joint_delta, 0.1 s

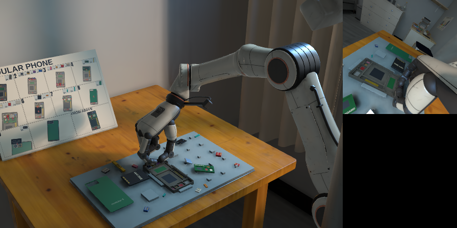R joints -13 28 89 19 87 -129, 554 276 768, -12 6 -99, -18 98 8, 0, tips 25 53 154, 26 80 157, 9 64 89, -14 60 80, -31 59 72. Torso joints 283. Camera -494 671 1511, 82 -35 -45, -39 -92 0

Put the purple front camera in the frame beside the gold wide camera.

R501501500500501498501t500498500i500503500m500500500r499500500l501500500
